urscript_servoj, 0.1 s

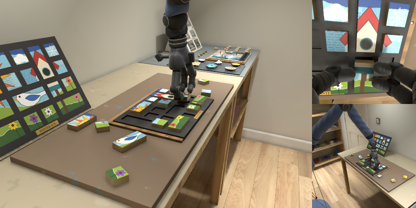R joints -18 135 -35 111 -36 25 -128, 414 -794 860, -18 -5 -98, -47 -87 13, 29, tips 0 -26 159, 15 25 160, -15 25 160. Torso joints 590. Base. Camera 594 104 1190, -8 -92 -38, -100 8 3
servoj([-0.3090, 2.3517, -0.6150, 1.9335, -0.6274, 0.4365, -2.2260])
rq_move(206)
set_thumb([0.000, -0.026, 0.159])
set_index([0.015, 0.025, 0.160])
set_middle([-0.015, 0.025, 0.160])
set_torso([0.590])
set_base([0.000, 0.000, 0.0000])

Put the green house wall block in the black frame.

servoj([-0.3318, 2.3453, -0.6032, 1.9333, -0.6292, 0.4152, -2.2238])
rq_move(231)
set_thumb([0.000, -0.022, 0.157])
set_index([0.015, 0.020, 0.158])
set_middle([-0.015, 0.021, 0.159])
set_base([0.000, 0.000, -0.0007])
